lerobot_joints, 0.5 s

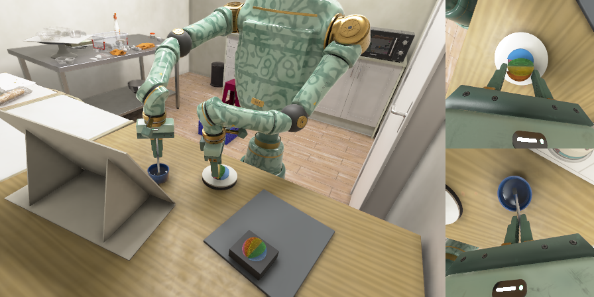R joints 80 5 -103 44 -115 88 -38, 565 -96 74, -3 -4 -100, 79 -61 0, 6. L joints 37 -6 -26 73 132 150 89, 453 71 51, -16 1 -99, 83 53 -13, 52. Torso joints 450. Base. Camera 967 501 554, -66 -53 -54, -66 75 7
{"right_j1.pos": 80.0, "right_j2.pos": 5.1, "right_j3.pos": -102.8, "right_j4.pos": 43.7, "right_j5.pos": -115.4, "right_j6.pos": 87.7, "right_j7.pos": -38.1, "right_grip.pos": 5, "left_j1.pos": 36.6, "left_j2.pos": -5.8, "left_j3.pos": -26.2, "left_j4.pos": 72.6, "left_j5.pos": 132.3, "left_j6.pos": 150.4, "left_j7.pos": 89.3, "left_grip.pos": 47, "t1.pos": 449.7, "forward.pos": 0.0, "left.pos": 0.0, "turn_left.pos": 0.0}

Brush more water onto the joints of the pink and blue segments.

{"right_j1.pos": 81.3, "right_j2.pos": 5.9, "right_j3.pos": -102.9, "right_j4.pos": 45.7, "right_j5.pos": -115.3, "right_j6.pos": 88.7, "right_j7.pos": -38.0, "right_grip.pos": 0, "left_j1.pos": 36.6, "left_j2.pos": -5.8, "left_j3.pos": -26.2, "left_j4.pos": 72.6, "left_j5.pos": 132.3, "left_j6.pos": 150.5, "left_j7.pos": 89.3, "left_grip.pos": 46, "t1.pos": 449.7, "forward.pos": 0.0, "left.pos": -0.1, "turn_left.pos": 0.0}
